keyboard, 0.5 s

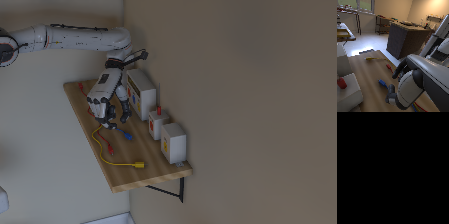R -151 1017 1576, 28 93 -24, -60 -3 -80, 12, tips 24 43 154, 25 90 157, 9 62 105, -14 57 94, -30 55 85. Base. Camera 1050, 1 52 85, 100 -1 0

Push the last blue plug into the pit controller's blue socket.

> d8 f4 s6 q1 x1
